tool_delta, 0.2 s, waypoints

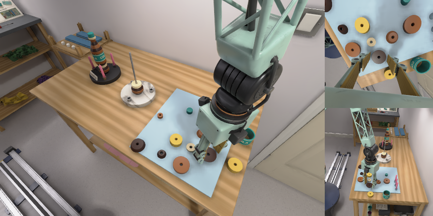R 149 527 236, 0 100 0, 88 0 47, 70. Camera 567, -2 76 64, 100 3 0

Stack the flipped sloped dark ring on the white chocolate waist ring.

R500500504500499500500
